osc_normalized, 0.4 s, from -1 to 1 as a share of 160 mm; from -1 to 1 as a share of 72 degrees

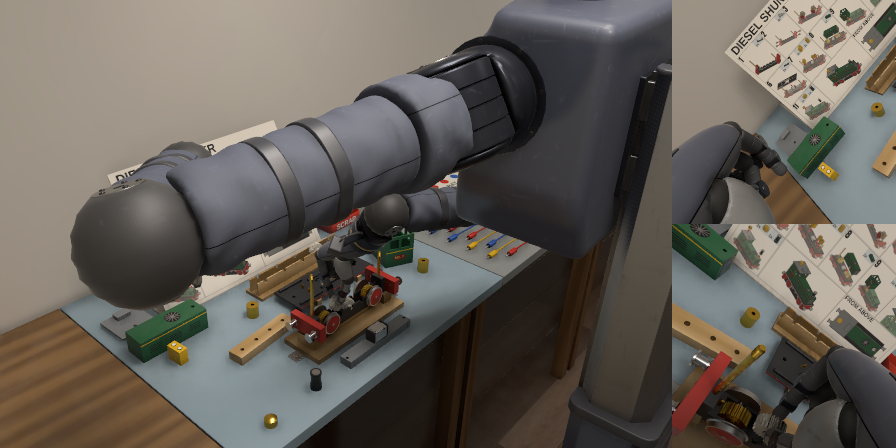R 402 18 85, -3 0 -100, 100 -4 -3, 2, tips 15 33 124, 16 56 125, 6 45 63, -10 42 56, -22 42 51. L 440 299 261, 0 0 -100, -94 34 0, 34, tips 15 -13 125, 15 -80 125, 6 -44 74, -10 -40 66, -21 -39 59. Base. Camera -257 766 774, 58 -66 -48, -75 -66 0

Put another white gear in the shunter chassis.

[0.003, -0.001, -0.078, 0.002, 0.008, -0.003, 1.00, 0.000, 0.000, 0.000, 0.000, 0.000, 0.000, 0.000, 0.000, 0.000, 0.000, 0.000, 0.000, 0.000, 0.000, 0.000, 0.000, 0.000, 0.000, 0.000, 0.000, 0.000, 0.28, 0.000, 0.000, 0.000, 0.000, 0.000, 0.000, 0.000, 0.000, 0.000, 0.000, 0.000, 0.000, 0.000, 0.000, 0.000, 0.000, 0.000, 0.000]
